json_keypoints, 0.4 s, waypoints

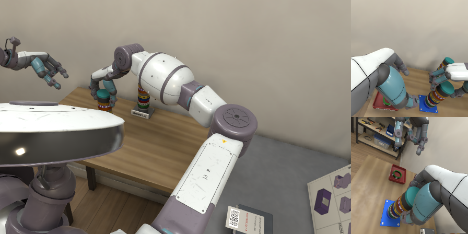R 651 360 164, 0 0 -100, 2 100 0, 62, tips 21 16 153, 30 100 155, 5 99 154. L 567 507 230, 36 -61 -71, -84 -54 4, 44, tips 22 -14 153, 21 -102 155, 8 -54 92. Camera 16 -301 792, 71 36 -61, 53 -84 12
{"right": {"points": [650.3, 360.2, 284.3, 649.6, 318.6, 164.4, 651.6, 401.0, 164.2], "thumb": [21.5, 16.5, 153.3], "index": [30.3, 99.5, 154.9], "middle": [5.3, 99.2, 154.4]}, "left": {"points": [524.7, 580.6, 315.4, 540.6, 490.3, 231.7, 594.0, 524.6, 228.9], "thumb": [21.9, -14.2, 153.2], "index": [21.2, -102.2, 154.9], "middle": [8.4, -54.1, 92.4]}}

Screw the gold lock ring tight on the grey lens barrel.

{"right": {"points": [649.7, 360.2, 284.9, 668.0, 328.7, 165.0, 631.2, 391.2, 164.9], "thumb": [21.5, 21.8, 153.3], "index": [30.2, 94.2, 154.9], "middle": [5.9, 93.9, 154.4]}, "left": {"points": [524.4, 581.3, 316.0, 540.3, 490.8, 232.4, 593.9, 525.3, 229.7], "thumb": [21.4, -14.3, 153.2], "index": [21.2, -102.0, 154.9], "middle": [8.4, -54.5, 92.1]}}
